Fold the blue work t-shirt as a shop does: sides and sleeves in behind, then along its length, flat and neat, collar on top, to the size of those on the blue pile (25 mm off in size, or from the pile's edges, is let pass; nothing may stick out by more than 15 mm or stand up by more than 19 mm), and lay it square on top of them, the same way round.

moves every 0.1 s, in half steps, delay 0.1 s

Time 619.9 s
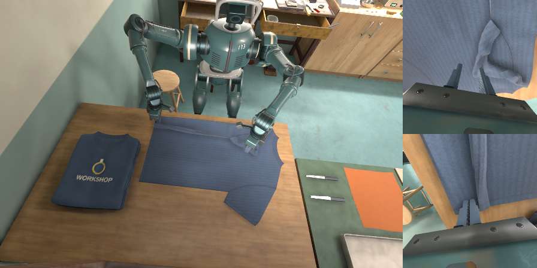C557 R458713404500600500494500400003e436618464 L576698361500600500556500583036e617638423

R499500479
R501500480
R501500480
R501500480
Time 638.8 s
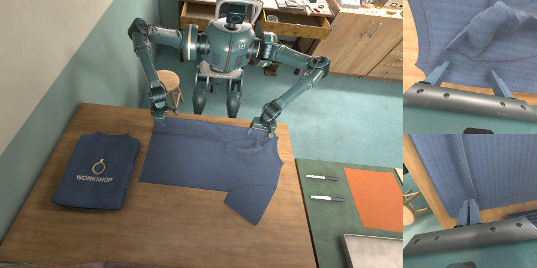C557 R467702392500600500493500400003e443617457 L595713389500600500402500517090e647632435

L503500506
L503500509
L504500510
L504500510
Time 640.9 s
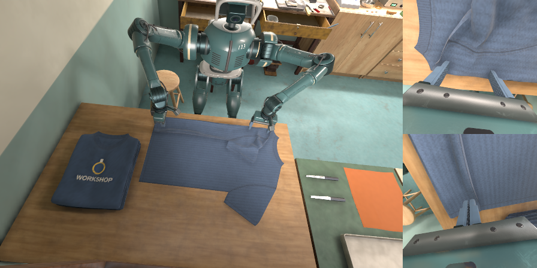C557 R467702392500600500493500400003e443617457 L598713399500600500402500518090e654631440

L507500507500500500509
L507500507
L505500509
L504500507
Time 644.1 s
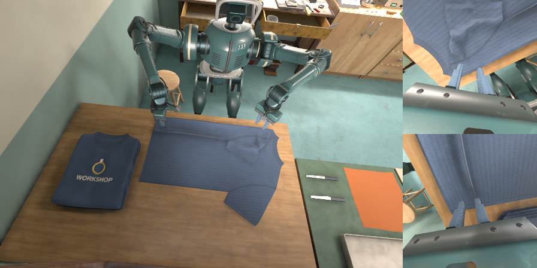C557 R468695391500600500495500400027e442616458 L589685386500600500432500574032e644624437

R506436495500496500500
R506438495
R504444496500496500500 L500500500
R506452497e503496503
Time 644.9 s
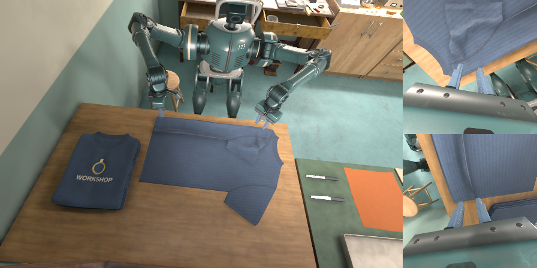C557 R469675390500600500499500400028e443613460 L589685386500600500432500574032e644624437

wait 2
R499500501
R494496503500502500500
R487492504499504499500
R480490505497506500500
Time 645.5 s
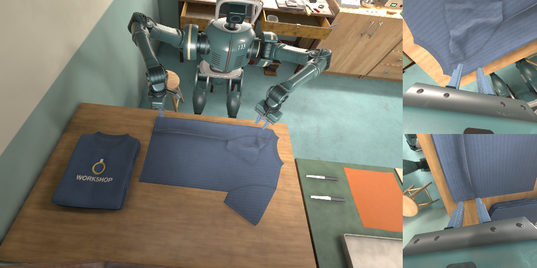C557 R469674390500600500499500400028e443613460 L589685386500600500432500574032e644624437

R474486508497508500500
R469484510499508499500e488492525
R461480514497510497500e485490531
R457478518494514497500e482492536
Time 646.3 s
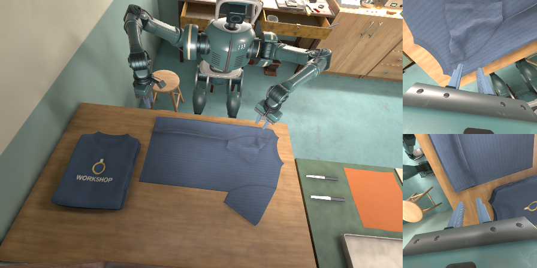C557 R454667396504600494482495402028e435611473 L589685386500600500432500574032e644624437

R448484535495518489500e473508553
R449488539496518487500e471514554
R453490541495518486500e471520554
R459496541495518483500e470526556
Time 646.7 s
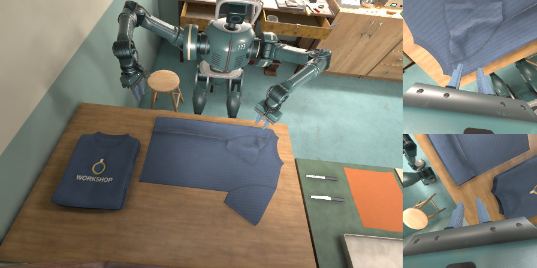C557 R443663404511599489469493405028e429613485 L589685386500600500432500574032e644624437

R466502540495516480500e471532551
R473508539495514477500e473540550
R482514536497512476500e474546546
R490518531497508473500e476552539
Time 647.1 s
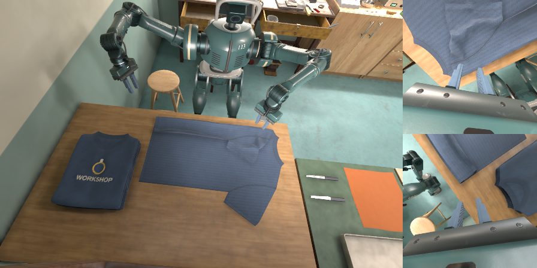C557 R435663413524595482457494410028e423621497 L589685386500600500432500574032e644624437

R502520526495506472500e476558533
R513522520497502470500e479562525
R526522514497498470500e483564514
R537524507497496470500e486568505
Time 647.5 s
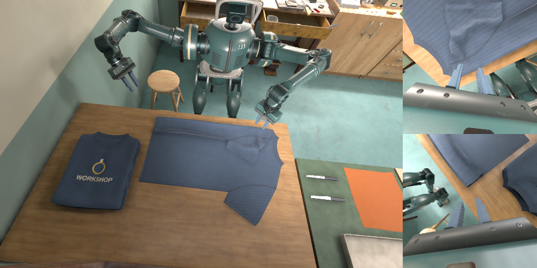C557 R435666418541589478452500412028e418634504 L589684386500600500432500574032e644624437

R550520500497492470500e489568497
R560516496495488472500e489568483
R565512491497484473500e495566472
R570508487497480476500e497562462
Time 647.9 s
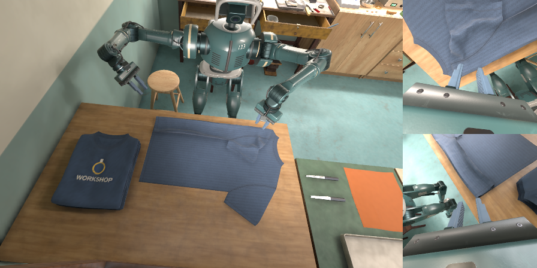C557 R446671419563575478458508410028e415648504 L589685386500600500432500574032e644624437

R568508482498480480500e501552455
R567510478499480484500e506540448
R565512472499480490500e509528442
R559516469499480496500e512522442
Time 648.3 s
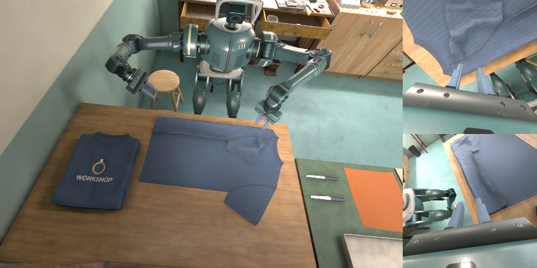C557 R459673416575565486472512405028e416660494 L589685386500600500432500574032e644624437

R555520468500482500500e515512440
R549522468501482507500e518502437
R546520468500484511500e519492438
R545518469500484514500e520482440
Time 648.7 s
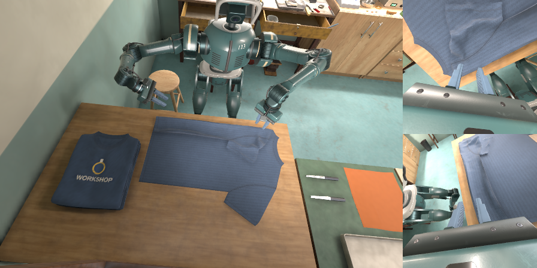C557 R473677408577564499488512401028e419663480 L589684386500600500432500574032e644624437

R539516469499484517500e523474440
R535514470498484521500e524470444
R529510473498486524500e523462451
R522506477496488525500e524456458 Le500500500
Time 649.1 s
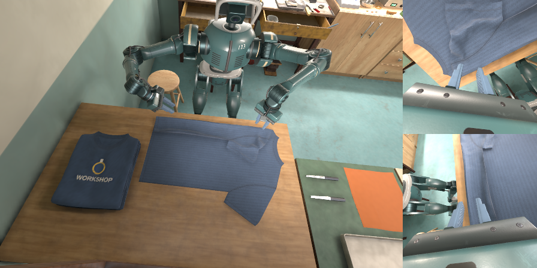C557 R481681402569572507498512401028e424658467 L589685386500600500432500574032e644624437

R516502476496490525500e525452463
R508500476495490527500e525450468
R501496477493492528500e526450470
R495492477493494528500e526448475
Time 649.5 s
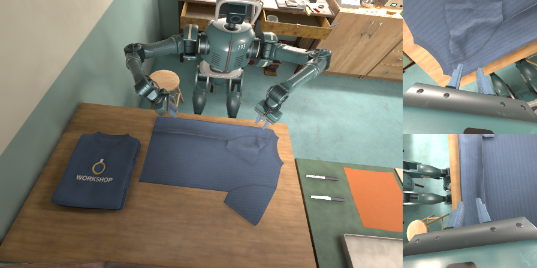C557 R485682396551585511506509401028e429647459 L589685386500600500432500574032e644624437

R488488478493496528500e525448482
R484484480493498528500e523450489
R481484482494498525500e521452494
R479480484494500525500e521456494
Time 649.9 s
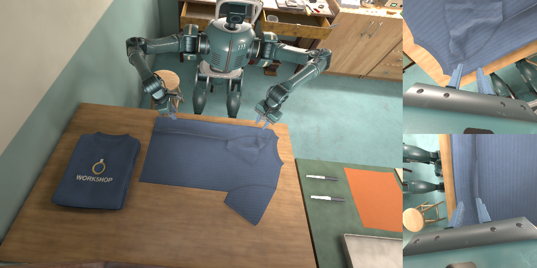C557 R483680391532594509508506401028e435636455 L589685386500600500432500574032e644624437

R476478484495500524500e520460498
R476478486495500521500e518460502
R476478489494502520500e517462503
R478480491494502517500e514468503
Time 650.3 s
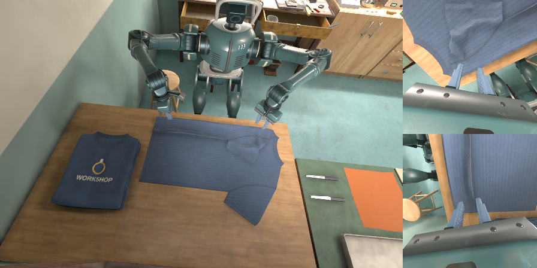C557 R478675388515599505507504400028e439627454 L589685386500600500432500574032e644624437

R480482491497502514500e513474505
R483484494497502511500e511478503
R486486497497502508500e507484504
R489490497498502507500
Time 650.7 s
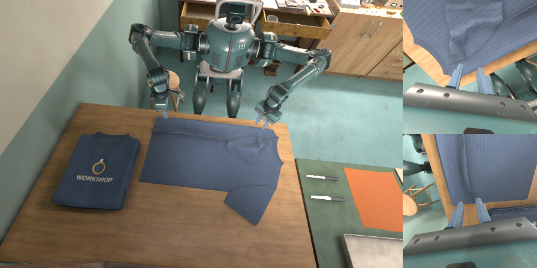C557 R474671386504600501505501400028e442621454 L589685386500600500432500574032e644624437

R494494497498500504500
hold
hold
R500500500
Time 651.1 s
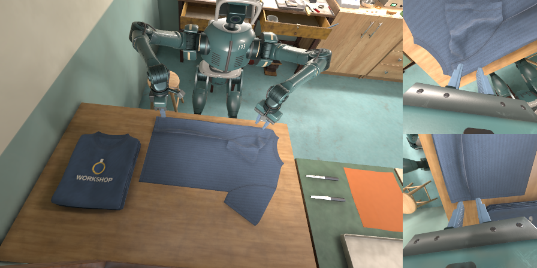C557 R472670386500600500505500400028e443620455 L589685386500600500432500574032e644624437

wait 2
B507499498
B520498495
B535496491
B547495487
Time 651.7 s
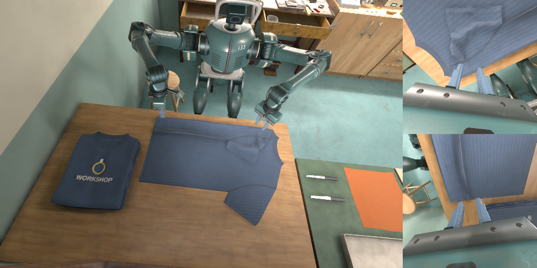C557 R471669383500600500504500400028e442620452 L588684383500600500433500574032e643624433

B553494485
B553494485
B547495487
B535496490
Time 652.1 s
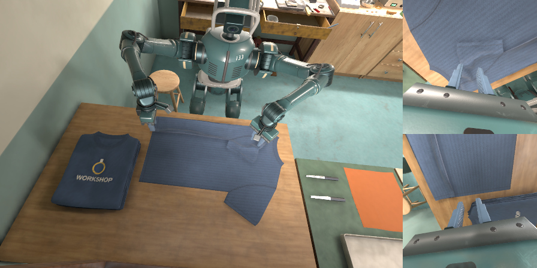C557 R462670364500600500500500400028e436620435 L579685359500600500436500577032e636624407

B520498495
hold
B500500500
hold
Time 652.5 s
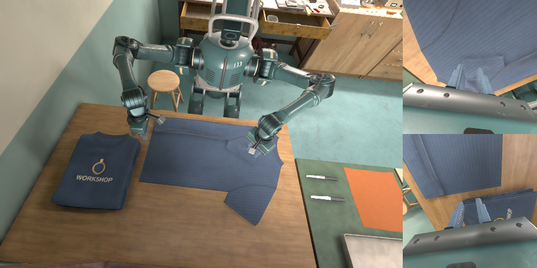C557 R457670355501600500498500400028e433620427 L574685348500600501437500578032e632624395

B502500499
B504500499
B505499499
B506499498
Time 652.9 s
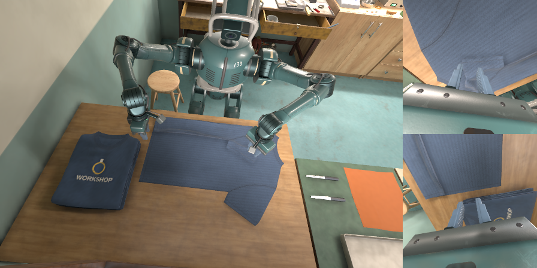C557 R457669356500600500498500400028e433620427 L574685348500600500438500578032e632624395

L500500500 B507499498
B507499498
B507499498
B508500498
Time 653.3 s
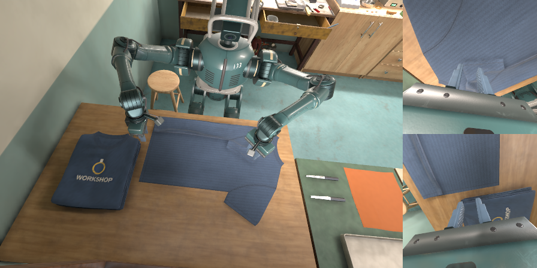C557 R456669354500600500498500400028e432620424 L573685345500600500438500578032e631624391

B509500498
B510499498
B510498497
B510499497
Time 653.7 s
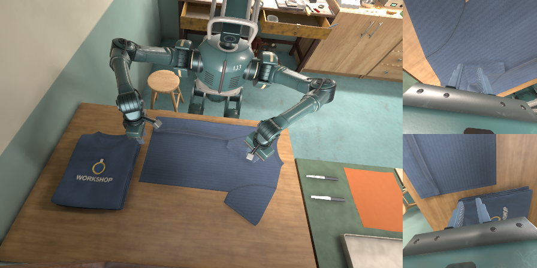C557 R454669350500600500497500400028e431620421 L571685341500600500438500579032e629624387

B510499497
B510499497
B511499497
B511499497
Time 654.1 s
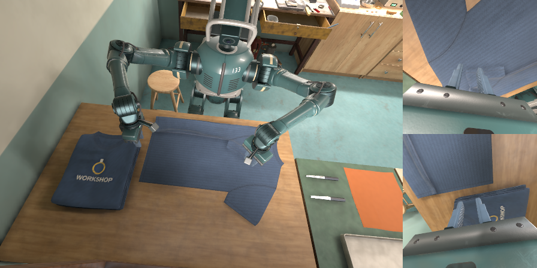C557 R452669347500600500496500400028e429620418 L569685337500600500439500579032e628624382

B510499497
B510499497
B510499497
B510499498
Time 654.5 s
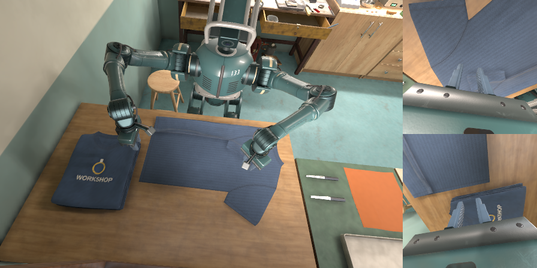C557 R450669343500600500495500400028e428620415 L567685332500600500440500580032e626624377

B510499498
B510499497
B509499497
B508499498
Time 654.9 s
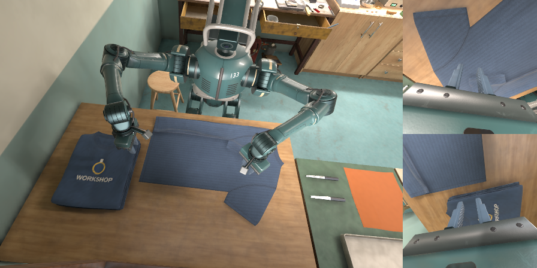C557 R448669339500600500494500400028e426620411 L565685327500600500441500580032e624624372

B507499498
B507499498
B506499498
B505500499
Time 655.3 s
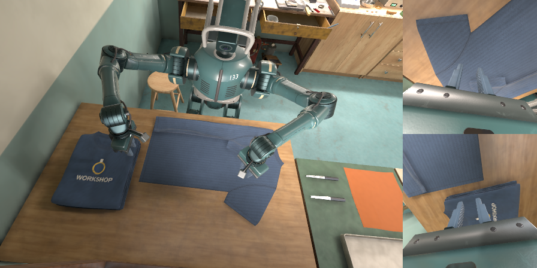C557 R446669337500600500494500400028e425620409 L563685324500600500441500581032e622624368

B504500499
B504500499
hold
B502500500
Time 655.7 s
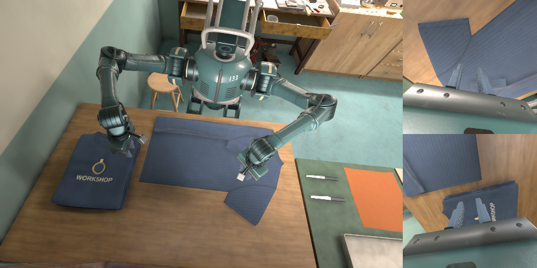C557 R446669335500600500493500400028e424620407 L562685322500600500441500581032e622624366

hold
hold
hold
hold
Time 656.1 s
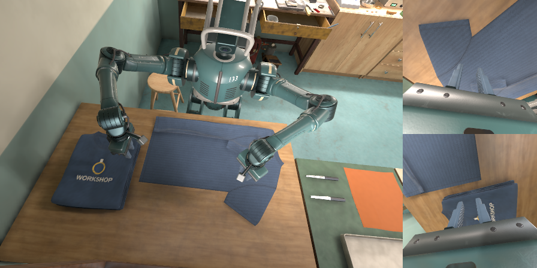C557 R445670335500600500493500400028e424620407 L562685321500600500441500581032e622624365

hold
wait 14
R503504497 L503502492500502500497
R506510495 L506504480500506500500
R506514492 L508506473500508500500
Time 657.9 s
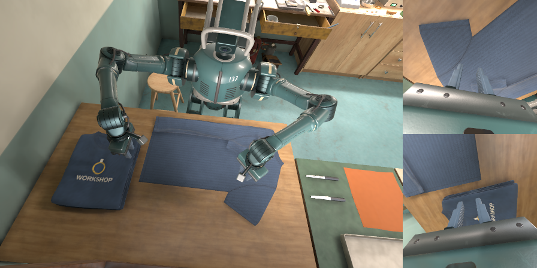C557 R445670335500600500493500400028e424620407 L562685321500600500442500581032e622624365

R506516492 L509506472500508500500
R507520490 L511506468500510500500
R509522489 L513508464500512500500
R509524489 L514512462500512500500
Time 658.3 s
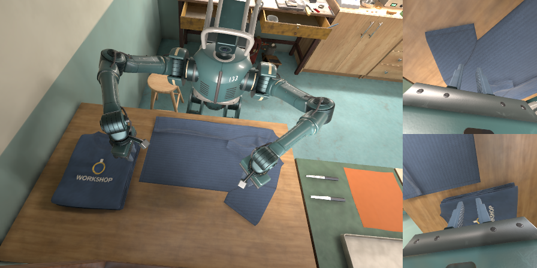C557 R447673333500600500493500400028e425621405 L564686314500600501447500585029e620626363

R509528489 L514514462500512500500
R509530489 L513514461499512501500
R509530489 L514516459499514501500
R509532489 L514518459500514500500
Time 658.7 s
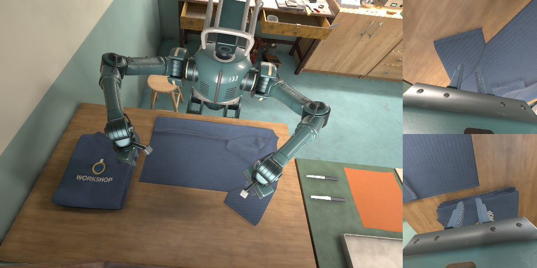C557 R449678330500600500493500400028e426623402 L567688307500600501454499589029e617630361

R507534488 L513520461500514500500
R506538489 L513522461497514500500
R506538489 L513524461497516500500
R506538492 L511524465500516500500
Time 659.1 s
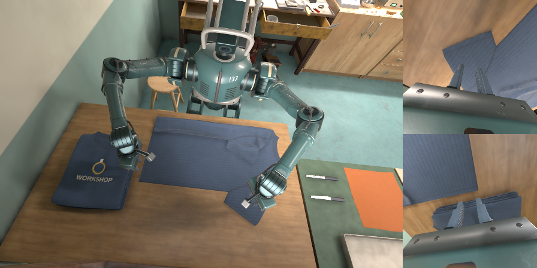C557 R450686328500600500493500400028e427626399 L570693298500600501464499593029e613634358

R505538490 L510526466500514500500
R503540492 L511526468500514500500
R502538493e506508489 L511526471500514500500
R500538494 L509528475500514500500
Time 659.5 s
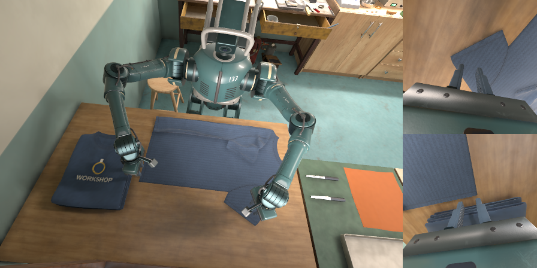C557 R452695326500600500493500400028e428630396 L573699290500600500476500597029e607640356

R502536493 L508528476499512501500
R502536493 L506528478499512501500
R502534496 L506524480499510499500
R500532497 L506524483499510499500
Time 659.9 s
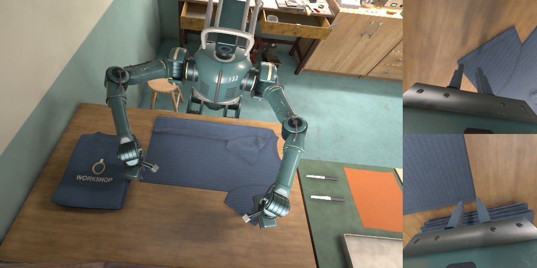C557 R452703324501600500493500400028e429633394 L575705285500600500486500599029e602645354

R497528497 L505522485500510500500
R500524497 L505520487500508500500
R500520497 L503514492500506500500
R499510499 L502508496
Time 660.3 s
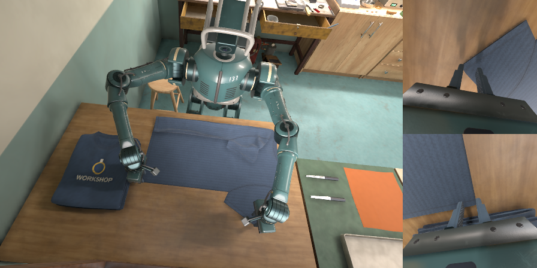C557 R452710324500600500493500400028e429636393 L576710281500600500493500600029e596650353

hold
hold
hold
R500506497 L502504496
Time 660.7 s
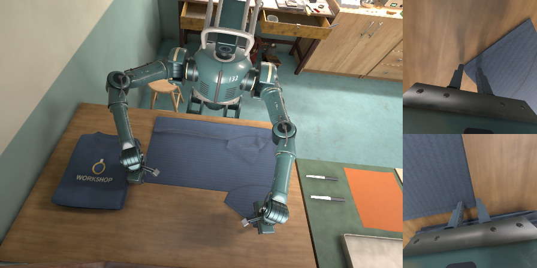C557 R452711323500600500493500400028e429636393 L576711281500600500495500600029e595651353

R502510496 L500510494
R500512497 L499514496
R500510497 L500510497
hold
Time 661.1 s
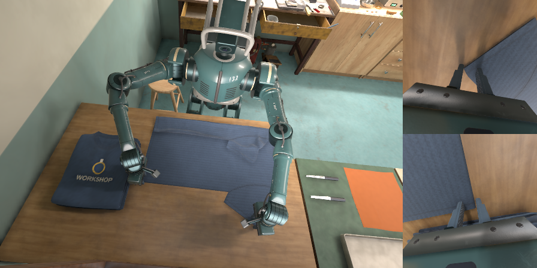C557 R452713323501600500493500400028e429637392 L576713280500600500495500600029e593653353

hold
hold
R500502500 L500502500
R499504501 L500506500
R500506503 L499508501
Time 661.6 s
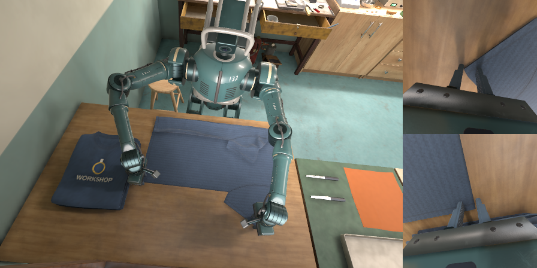C557 R452714323501600500493500400028e430638392 L576713280500600500495500600029e592653353

R501508501 L500508500
R500508500 L500508500
R500508500 L500508500
R500510500501500501500
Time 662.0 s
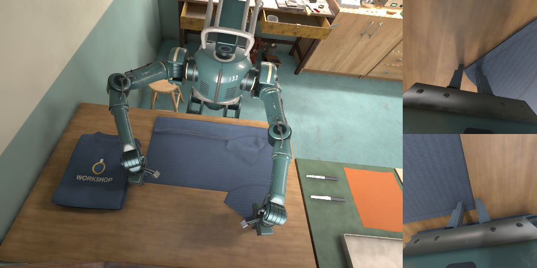C557 R452714323501600500493500400028e429638392 L576714280500600500495500600029e592654353

L500508500
R500508500
hold
R500508500500500500495 L500508500500500500490
L500508500500500500490
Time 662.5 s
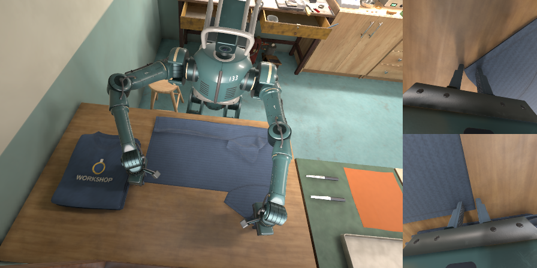C557 R452715323500600500493500400028e430638391 L576714280500600500495500600029e592654353

hold
L500508497500500500504
R499508499500500500492 L500508497500500500497
hold
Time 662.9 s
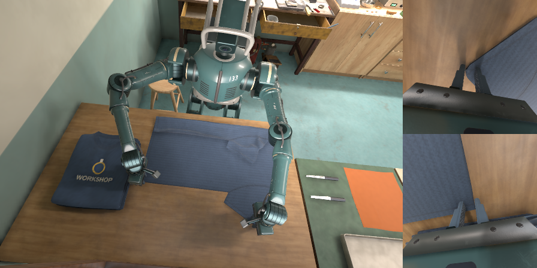C557 R452715323500600500493500400023e430638391 L576714280500600500494500600023e592654353

hold
hold
R499508499500500500495 L500508497500500500495
hold
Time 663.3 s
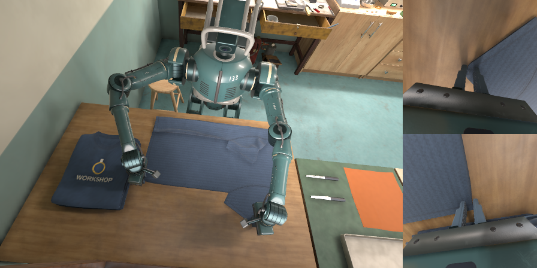C557 R452715323500600500493500400016e430638391 L576714280500600500494500600016e592654353

hold
hold
R500508500500500500494 L500508500500500500494
R500508500500500500494 L501508499500500500494
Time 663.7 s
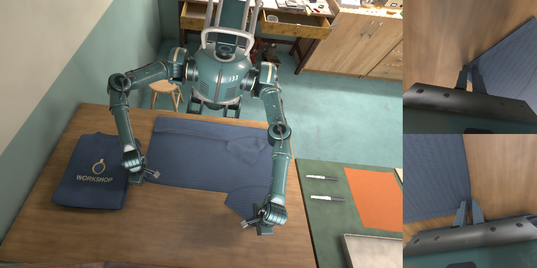C557 R452714323500600500493500400012e430638391 L576714280500600500494500600012e592654353

hold
hold
hold
L500510497
hold
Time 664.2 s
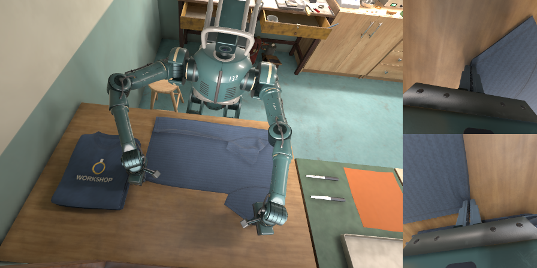C557 R452714323500600500493500400004e430638391 L576714280499600500494500600003e592654353

L499508499
hold
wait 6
R499510499
hold
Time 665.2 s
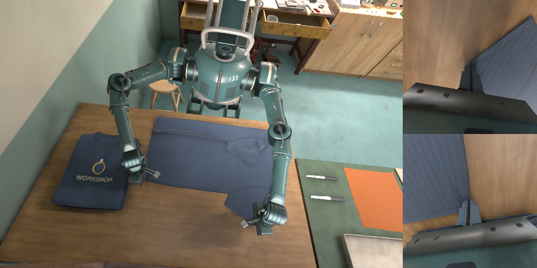C557 R452714323500600500493500400004e430638391 L576714280500600500494500600003e592654353

hold
R500508500
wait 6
R499510499
hold
hold
R500508500
hold
hold
hold
hold
R499510499
hold
R500508500
hold
hold
hold
hold
R499510499
hold
hold
R500508500
L500510497
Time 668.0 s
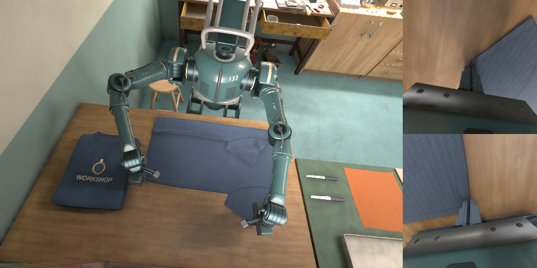C557 R452714323500600500493500400004e430638391 L576714280500600500494500600003e592654353

hold
L500508500
R500510500
hold
